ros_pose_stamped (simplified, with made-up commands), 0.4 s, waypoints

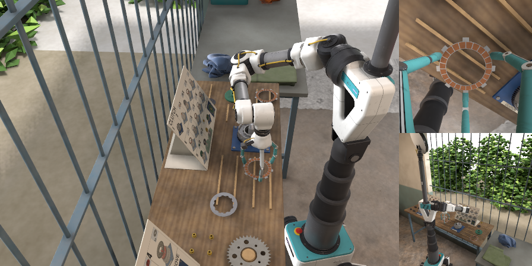R 326 -67 69, 0 0 -100, -19 -98 0, 112, tips 0 -62 200, 55 32 199, -54 31 199. Base. Camera 683 931 1257, -9 -72 -68, -98 17 -5
pose: {position: {x: 0.3264, y: -0.0674, z: 0.0688}, orientation: {x: -0.995, y: 0.096, z: -0.001, w: 0.002}}
gripper: {position: 0.1122}
thumb: {thumb_x: 0.0000, thumb_y: -0.0622, thumb_z: 0.1997}
index: {index_x: 0.0548, index_y: 0.0316, index_z: 0.1993}
middle: {middle_x: -0.0538, middle_y: 0.0310, middle_z: 0.1991}
base: {forward: 0.0000, left: 0.0000, turn_left: 0.000}

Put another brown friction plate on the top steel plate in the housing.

pose: {position: {x: 0.2992, y: -0.2409, z: 0.1101}, orientation: {x: -0.999, y: 0.039, z: 0.002, w: 0.000}}
gripper: {position: 0.1103}
thumb: {thumb_x: 0.0000, thumb_y: -0.0618, thumb_z: 0.1997}
index: {index_x: 0.0534, index_y: 0.0313, index_z: 0.1995}
middle: {middle_x: -0.0521, middle_y: 0.0301, middle_z: 0.1992}
base: {forward: 0.0000, left: 0.0001, turn_left: 0.000}
